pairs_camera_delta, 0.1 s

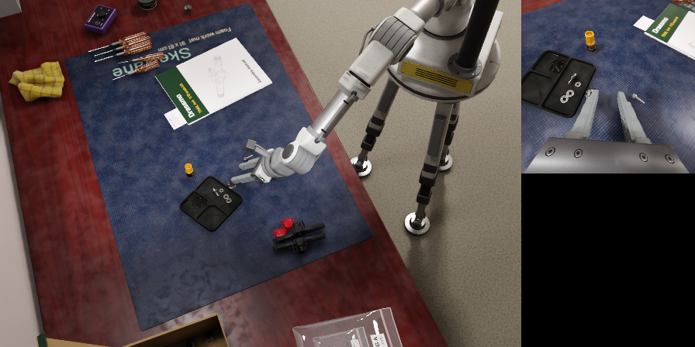R -55 -1 1690, -59 15 79, 43 -78 46, 35. Camera 1456, -4 -52 -85

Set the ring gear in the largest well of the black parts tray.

position x=+1 y=+8 z=+5 rotation rx=+0.1 ry=+1.1 rz=+1.7 grip=+1
